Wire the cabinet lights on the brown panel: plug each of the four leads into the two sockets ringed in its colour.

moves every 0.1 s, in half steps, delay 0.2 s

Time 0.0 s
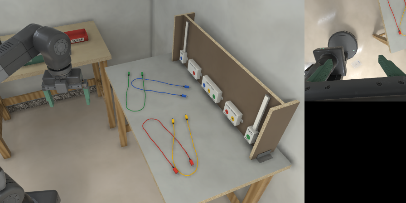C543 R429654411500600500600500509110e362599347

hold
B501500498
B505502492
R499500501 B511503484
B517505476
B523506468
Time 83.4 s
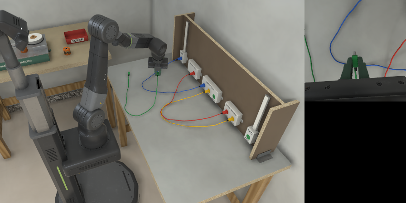C543 R511743564503597525599500488012e447634503

R576496394500528500500
R576496394500528500500
R576498394498528499500
R576500394498528499500
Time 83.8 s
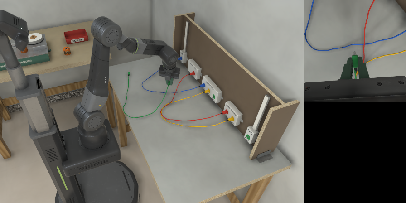C543 R526742544507597524595501470012e451634498

R576500394501528498500
R574502394501528498500
R573504396498528499500
R575506396498528499500
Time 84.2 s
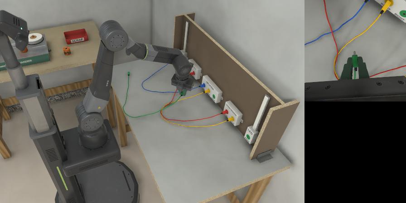C543 R545742518513597522586501448012e461636490

R575506396499528497500
R573506396499528497500
R573508396500528500500
R575510396500528500500
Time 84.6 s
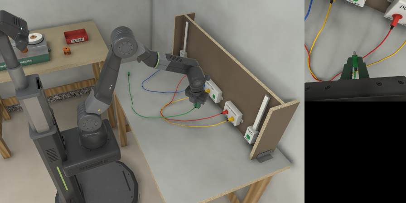C543 R562743495517597518573500431012e473641484

R575510396499528497500
R573508397499528497500
R572508399498526499500
R575512407498526499500
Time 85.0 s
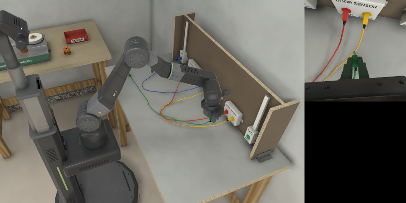C543 R577746475520597515558500419012e483647478

R576516420501524498500
R574520449501516498500
R566522479499510497500
R555520502
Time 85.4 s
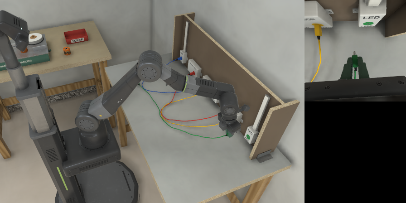C543 R596749453523597511540501408012e500662469

R541516512
R522508509
hold
hold
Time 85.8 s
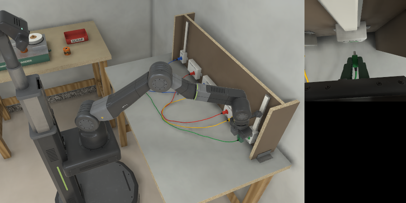C543 R608754453524597509537500407012e507671469

hold
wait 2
R497498503
R496498505
hold
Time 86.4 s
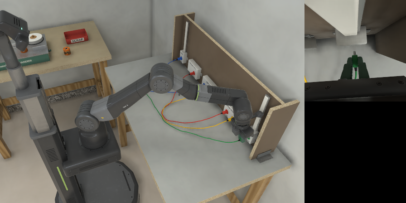C543 R608754453524597509537500407012e507671469

hold
hold
R499498502
R503498503
R505498504
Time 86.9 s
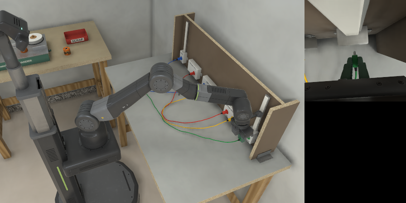C543 R608754453524597509537500407012e507671470

R505498504
R507498505
R507498505
R507498505
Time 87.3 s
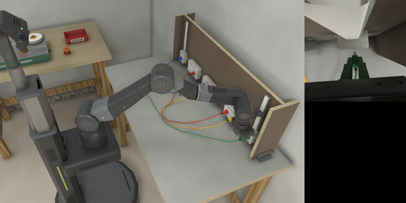C543 R609754454524597509537500407012e508672470

R507498505
R507498505
R507498505
R509498506
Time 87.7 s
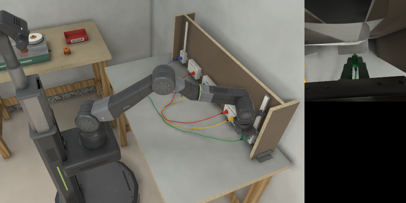C543 R612754455524597509537500407012e510675470

R510498506
R510498506
R514498508
R514498508
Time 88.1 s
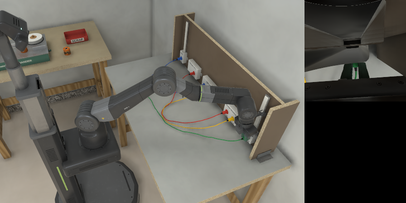C543 R613754455523597509537500407012e511677471

R514498508
R516498508
hold
R514498508
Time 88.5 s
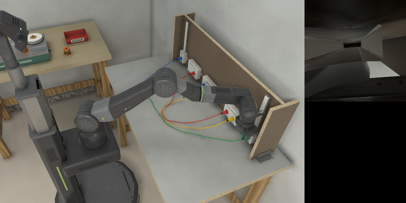C543 R613754455522597509537500407012e512678471

R510498506
R507498505
R505498504
R501498503
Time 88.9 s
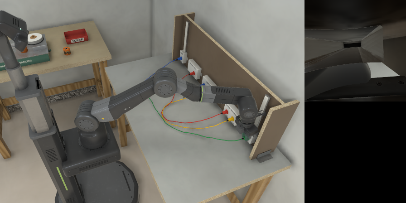C543 R613754455523597509537500407012e512678471

R497498503
R495498502
hold
hold
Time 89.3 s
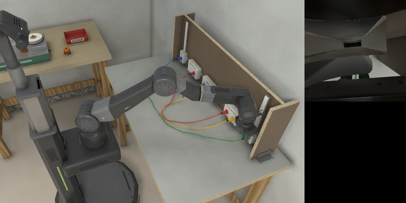C543 R613754455524597509537499407012e511676471

R497498503502500501518
hold
R496498500500500500500
hold
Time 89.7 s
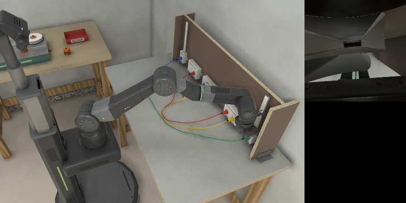C543 R613754455524597510537500407012e511676471

hold
R497498501
R490488498
R476470495
R457456507500494500500
